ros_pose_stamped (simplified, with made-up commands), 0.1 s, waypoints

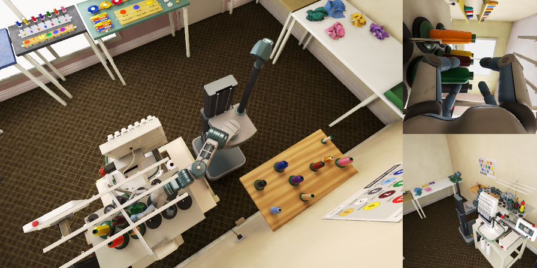R 336 -731 405, 8 -100 -5, -67 -10 73, 66, tips 0 -43 157, 42 0 157, 0 42 157, -43 0 158. Base. Camera 480 -475 1338, -33 18 -93, 45 89 1
pose: {position: {x: 0.3363, y: -0.7305, z: 0.4052}, orientation: {x: 0.687, y: -0.236, z: 0.277, w: 0.630}}
gripper: {position: 0.0660}
thumb: {thumb_x: 0.0000, thumb_y: -0.0428, thumb_z: 0.1575}
index: {index_x: 0.0420, index_y: 0.0000, index_z: 0.1570}
middle: {middle_x: 0.0000, middle_y: 0.0421, middle_z: 0.1574}
ring: {ring_x: -0.0432, ring_y: 0.0000, ring_z: 0.1576}
base: {forward: 0.0000, left: 0.0000, turn_left: 0.000}

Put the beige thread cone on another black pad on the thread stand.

pose: {position: {x: 0.3361, y: -0.7304, z: 0.4276}, orientation: {x: 0.689, y: -0.235, z: 0.276, w: 0.628}}
gripper: {position: 0.0657}
thumb: {thumb_x: 0.0000, thumb_y: -0.0436, thumb_z: 0.1570}
index: {index_x: 0.0419, index_y: 0.0000, index_z: 0.1569}
middle: {middle_x: 0.0000, middle_y: 0.0422, middle_z: 0.1576}
ring: {ring_x: -0.0430, ring_y: 0.0000, ring_z: 0.1576}
